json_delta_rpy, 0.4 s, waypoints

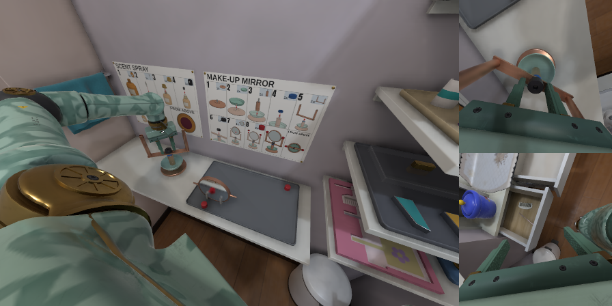R 261 -271 954, -4 -54 -84, -75 57 -33, 110. L 316 620 1017, 1 0 -100, -95 31 -1, 40. Base. Head 42 41. Camera 105 57 1456, 56 51 -65, 67 -74 0

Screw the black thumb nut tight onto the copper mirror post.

{"right": {"position": {"x": 0.2, "y": -0.3, "z": -0.9}, "rotation": {"roll": 0.1, "pitch": 0.2, "yaw": 0.0}}, "left": {"position": {"x": 0.1, "y": -0.3, "z": 1.0}, "rotation": {"roll": -0.5, "pitch": -0.1, "yaw": 48.6}}, "base": {"forward": 0.2, "left": 0.1, "turn_left": 0.0}, "head": {"pan": 0.0, "tilt": -0.2}}
